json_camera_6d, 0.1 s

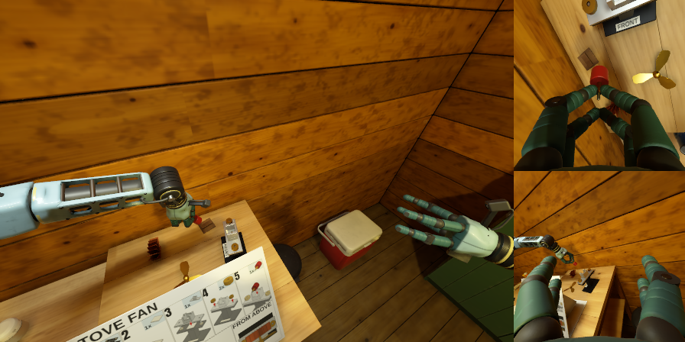R 353 98 429, -76 -35 55, 62 -14 77, 112, tips 19 -66 131, 19 66 131, -19 66 131, -19 -66 131. L -239 156 619, -11 56 82, 1 83 -56, 1, tips 19 8 130, 19 -10 131, -19 -5 130, -19 5 130. Base. Camera 714, 0 -78 -62
{"right": {"position": [0.353, 0.098, 0.429], "rotation": [0.190, -0.926, -0.325, 0.623, -0.141, 0.769], "gripper": 0.112, "thumb": [0.019, -0.066, 0.131], "index": [0.019, 0.066, 0.131], "middle": [-0.019, 0.066, 0.131], "ring": [-0.019, -0.066, 0.131]}, "left": {"position": [-0.239, 0.156, 0.619], "rotation": [0.994, 0.048, 0.097, 0.015, 0.828, -0.561], "gripper": 0.001, "thumb": [0.019, 0.008, 0.130], "index": [0.019, -0.010, 0.131], "middle": [-0.019, -0.005, 0.130], "ring": [-0.019, 0.005, 0.130]}, "base": [0.000, 0.000, 0.000]}

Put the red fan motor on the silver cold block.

{"right": {"position": [0.353, 0.098, 0.430], "rotation": [0.190, -0.926, -0.325, 0.625, -0.141, 0.768], "gripper": 0.112, "thumb": [0.019, -0.066, 0.131], "index": [0.019, 0.066, 0.131], "middle": [-0.019, 0.066, 0.131], "ring": [-0.019, -0.066, 0.131]}, "left": {"position": [-0.189, 0.145, 0.593], "rotation": [0.985, -0.135, -0.111, 0.073, 0.894, -0.442], "gripper": 0.000, "thumb": [0.019, -0.010, 0.121], "index": [0.019, 0.019, 0.114], "middle": [-0.019, 0.019, 0.115], "ring": [-0.019, -0.019, 0.114]}, "base": [0.000, 0.000, 0.000]}
